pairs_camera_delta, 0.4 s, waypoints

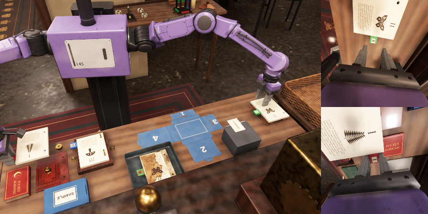R -564 194 899, 0 72 69, 34 65 -68, 27. L 476 -33 1121, 0 72 69, 33 65 -68, 40. Base. Camera 869, 0 -72 -69

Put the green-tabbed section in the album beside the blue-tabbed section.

R: position x=+0 y=-1 z=+0 rotation rx=+0.1 ry=+0.1 rz=-0.1 grip=-27 | L: position x=+23 y=+2 z=+24 rotation rx=+0.1 ry=+0.1 rz=-0.3 | base forward=+0 left=+0 turn_left=+0.0
